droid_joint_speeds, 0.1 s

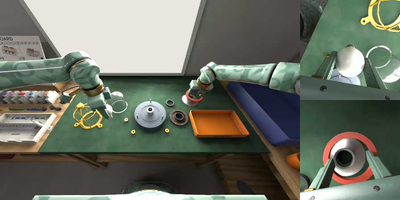R joints 103 38 -120 76 -109 64 29, 622 -294 57, 25 -4 -97, -8 -100 2, 66. L joints 104 49 -97 121 -121 104 149, 422 197 161, 0 1 -100, 94 34 0, 53. Torso joints 294. Base. Head 0 49. Camera 162 0 526, 66 0 -75, 0 -100 0

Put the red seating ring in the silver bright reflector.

[-0.02, 0.02, 0.03, 0.01, 0.04, -0.03, -0.05, 0.37, 0.00, 0.01, 0.00, 0.01, 0.00, 0.00, 0.00, 0.57, 0.000, 0.000, 0.000, 0.00, 0.00, 0.00]
